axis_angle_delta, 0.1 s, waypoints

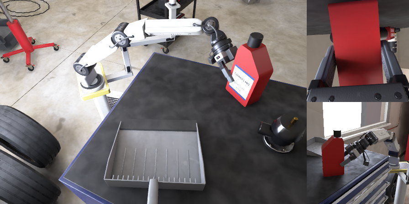R 614 501 1326, 81 17 -56, -21 98 0, 57. Camera 1009 81 1805, -62 18 -76, 34 94 -5

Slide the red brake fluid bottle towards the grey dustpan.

position: -0.3 -3.5 0.0; rotation: 0.01 -0.01 1.00 6.7; gripper: 4.8
